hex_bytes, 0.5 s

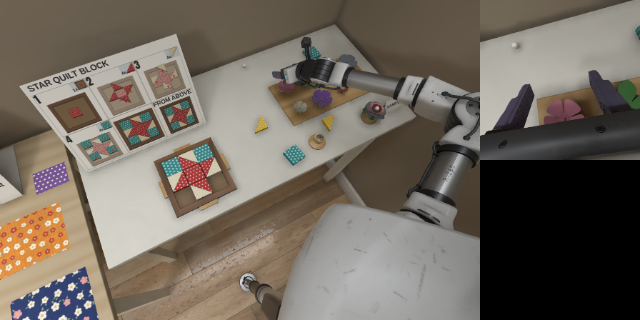R 185 736 667, -31 70 64, 90 0 44, 75. Base. Camera 814, 3 92 39, 100 -3 0

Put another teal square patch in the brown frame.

970D8B9B57E1799804525800800800
